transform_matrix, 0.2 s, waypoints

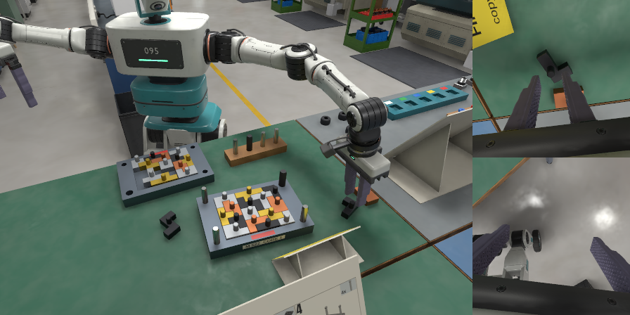R 360 -371 218, 0 0 -100, -26 -97 1, 128. L 498 640 65, -9 15 -98, -87 -50 0, 34. Base. Camera 1080 416 638, -77 -12 -63, -14 99 -2
right matrix: 0.967 -0.256 -0.004 0.360 -0.256 -0.967 -0.004 -0.371 -0.003 0.005 -1.000 0.218; gripper: 0.128
left matrix: 0.489 -0.868 -0.088 0.498 -0.855 -0.497 0.150 0.640 -0.174 0.002 -0.985 0.065; gripper: 0.034
base: 0.000 0.000 0.000

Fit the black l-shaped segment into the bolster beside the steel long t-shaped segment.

left matrix: 0.489 -0.868 -0.088 0.499 -0.855 -0.496 0.150 0.638 -0.174 0.002 -0.985 0.048
